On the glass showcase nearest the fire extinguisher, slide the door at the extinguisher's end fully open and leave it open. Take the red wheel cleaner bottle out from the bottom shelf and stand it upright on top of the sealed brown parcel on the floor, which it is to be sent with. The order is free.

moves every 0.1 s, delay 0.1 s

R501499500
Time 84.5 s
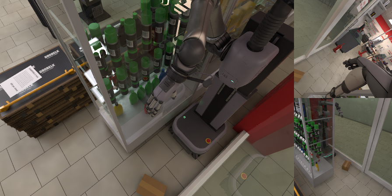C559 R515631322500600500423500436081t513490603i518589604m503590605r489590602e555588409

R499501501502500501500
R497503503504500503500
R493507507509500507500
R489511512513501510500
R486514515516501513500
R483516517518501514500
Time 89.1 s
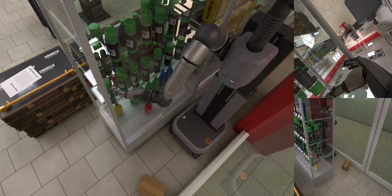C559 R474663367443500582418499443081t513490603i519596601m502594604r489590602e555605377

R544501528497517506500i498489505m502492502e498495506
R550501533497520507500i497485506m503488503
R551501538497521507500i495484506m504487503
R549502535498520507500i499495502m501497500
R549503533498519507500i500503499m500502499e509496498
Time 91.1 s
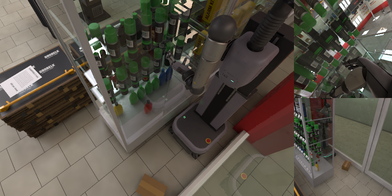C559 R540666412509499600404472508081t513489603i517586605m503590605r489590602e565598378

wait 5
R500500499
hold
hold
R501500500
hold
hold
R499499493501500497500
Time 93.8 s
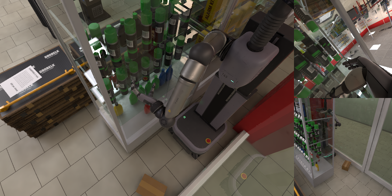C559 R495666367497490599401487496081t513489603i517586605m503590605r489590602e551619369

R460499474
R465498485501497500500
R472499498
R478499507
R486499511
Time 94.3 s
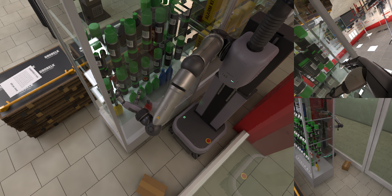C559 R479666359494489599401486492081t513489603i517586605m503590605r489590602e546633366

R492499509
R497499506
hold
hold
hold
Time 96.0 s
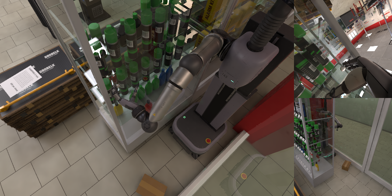C559 R476665362493489599401486491081t513489603i517586605m503590605r489590602e544632368

R509499507
R512499509i501503499
R516498512i500503499
R519498515
R523498519i499498501m500494502
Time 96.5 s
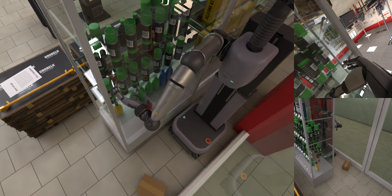C559 R479666364492489599401487490081t513489603i519594602m503597603r489590602e546628368

R527497523499503501500i498494502m500489503e505478507
R531496526499504501500i497492503m501485504e505478508
R534496529499505501500i496493503m501479506e505478509
R538497532500506501500i496496501m502475507e507478508
R540500533499507500500i497499500m504473506e507479508
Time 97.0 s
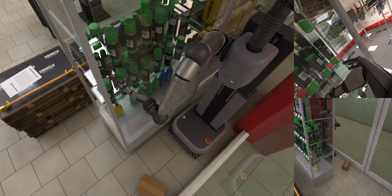C559 R489665372493489599401486492081t513489603i518588605m501594604r489590602e549619371

R538500530500506500500i500502500m501496501e508480508
R538501528500506500500m500507499e509480508
R539500530500505500500i502502500m500510499e509481509
R540499531500505501500e509482509
R540499531500505500500
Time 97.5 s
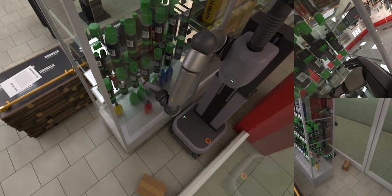C559 R503665384500489599401487499081t513490603i517588605m503587606r489590602e552610374

R540499531500506500500
R539499531500506500500
R539499531500506500500e507486508
R539499531500505500500e506488508
R539500531500505500500e506489508
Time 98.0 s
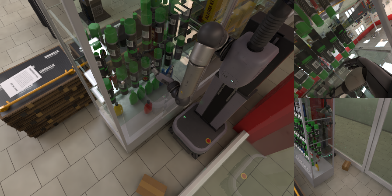C559 R520665396507489599401486505081t513490603i518589604m503589606r489590602e556603377

R538500530500505500500e507490506
R536500529500505500500e506492505
R532500526e506493504
R527500522e505494503
R520499517i500501500
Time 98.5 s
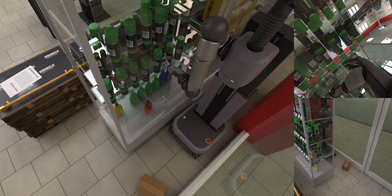C559 R536665409512489599402486511081t513490603i518589604m503589606r489590602e559599380

R514499512
hold
hold
hold
R500500501
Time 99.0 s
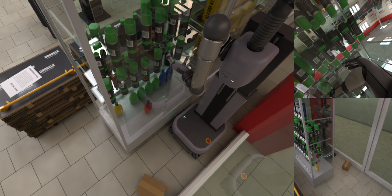C559 R541665413513489599402486511081t513489603i517589604m503589606r489590602e561598380

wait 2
R499500493497500498500
R497500485495499496500
R492499471492497492500
R485499460491495491500e510492504
R474499454492493492500
R463498453495493494500
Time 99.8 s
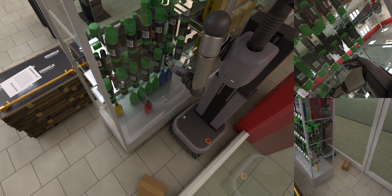C559 R538666405510495599401494510081t513489603i518589604m503589606r489590602e561596382

R455499455497492497500
R449499457499492498500e487515490
R447499458500492500500e485518488
R447499458500492500500e483520488
R447499459500492501500e484523487
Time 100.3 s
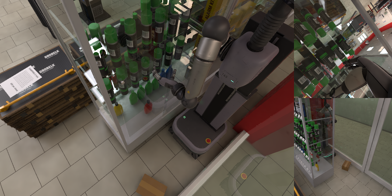C559 R520666387499500600400500499081t513489603i518589604m503589606r489590602e559600379

R447499459500492500500e484525486
R447499459501492500500e485528486
R447499459501492500500e484530486
R449499461500493501500e484533486
R451499465500494501500e484535487
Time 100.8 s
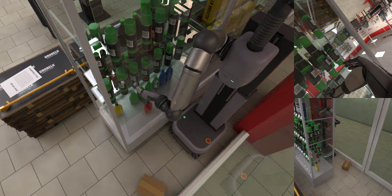C559 R500665371490500600400500490081t513489603i518589604m503589606r489590602e553611373

R455500473e484534491
R458500482500497500500
R464500497
R469499510
R477499520
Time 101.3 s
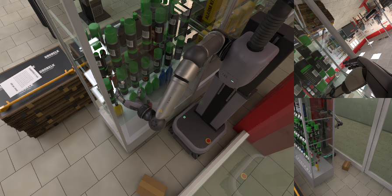C559 R478665358484500599401500484081t513489603i518589604m503589606r489590602e546624370

R483499525
R490499526
R494499525
R498499521
R500499516
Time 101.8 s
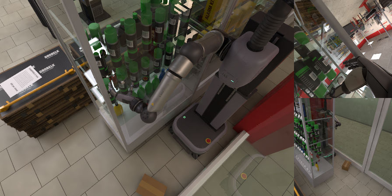C559 R471666368484500599401500484081t513489603i518589604m503589606r489590602e543621374

R501499509
Ri500499500
hold
hold
R505499504
